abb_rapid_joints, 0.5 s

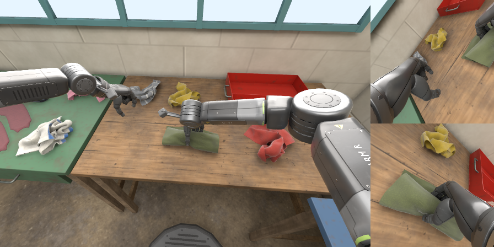R joints 88 10 -107 86 -121 72 -87, 502 18 823, -19 2 -98, 97 -13 -19, 41, tips 16 8 125, 22 64 126, 4 63 126, -12 62 121, -28 56 109. L joints 112 57 -123 97 90 -36 14, 544 278 934, 0 0 -100, -89 45 0, 31, tips 15 -15 124, 15 -79 125, 6 -43 75, -10 -40 66, -22 -39 60. Torso joints 286. Base. Head 4 46. Camera 96 8 1374, 66 5 -75, 7 -100 0
T_ROB_R: MoveAbsJ [87.6,10.4,-106.9,85.7,-121.4,71.5,-87.0], vmax, fine, tool0;
T_ROB_R: g_MoveTo 41.3;
T_ROB_R: Set_thumb [16.1,7.6,124.6];
T_ROB_R: Set_index [22.0,64.5,126.4];
T_ROB_R: Set_middle [3.9,63.4,126.5];
T_ROB_R: Set_ring [-12.0,62.1,121.3];
T_ROB_R: Set_little [-27.7,56.4,109.2];
T_ROB_L: MoveAbsJ [112.1,57.1,-123.2,97.0,89.6,-35.9,14.4], vmax, fine, tool0;
T_ROB_L: g_MoveTo 31.3;
T_ROB_L: Set_thumb [14.7,-14.8,124.2];
T_ROB_L: Set_index [15.2,-78.9,125.3];
T_ROB_L: Set_middle [6.5,-43.4,74.6];
T_ROB_L: Set_ring [-9.8,-40.3,66.2];
T_ROB_L: Set_little [-21.5,-38.7,59.8];
Set_torso [285.9];
Set_base [0.0,0.0,0.0];
Set_head [4.0,46.0];

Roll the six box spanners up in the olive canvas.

T_ROB_R: MoveAbsJ [86.8,9.2,-101.8,75.0,-105.0,73.4,-102.5], vmax, fine, tool0;
T_ROB_R: g_MoveTo 7.4;
T_ROB_R: Set_thumb [16.1,31.8,122.2];
T_ROB_R: Set_index [20.5,48.9,123.1];
T_ROB_R: Set_middle [4.0,50.8,122.7];
T_ROB_R: Set_ring [-12.4,60.0,120.6];
T_ROB_R: Set_little [-27.8,52.3,109.3];
T_ROB_L: g_MoveTo 31.5;
T_ROB_L: Set_thumb [14.8,-15.2,124.2];
T_ROB_L: Set_index [15.2,-79.1,125.3];
T_ROB_L: Set_middle [6.5,-43.3,74.6];
T_ROB_L: Set_ring [-9.9,-40.4,66.4];
T_ROB_L: Set_little [-21.5,-39.1,59.1];
Set_base [0.0,0.1,0.0];
Set_head [4.1,46.1];
